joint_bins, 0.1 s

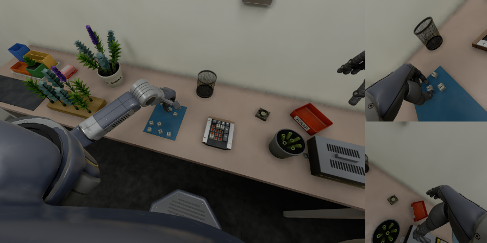R joints 59 81 -52 98 65 -96 25, 517 -314 1164, 0 0 -100, 100 0 0, 96, tips 15 -12 123, 21 106 124, 4 106 125, -13 107 122, -28 104 102. L joints 68 44 -92 104 29 -65 27, 491 205 883, 0 0 -100, -99 16 0, 10, tips 15 -29 125, 15 -65 126, 6 -44 74, -9 -40 66, -21 -39 59. Torso joints 622. Base. Head 17 59. Camera 98 20 1468, 49 15 -86, 30 -95 0

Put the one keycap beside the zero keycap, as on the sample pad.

128 128 128 128 128 128 128 255 128 128 128 128 128 128 128 128 128 128 128 128 128 128 128 128 127 127 127 127 129 128 26 128 128 128 128 128 128 128 128 128 128 128 128 128 128 128 128 128 128 128 128 128
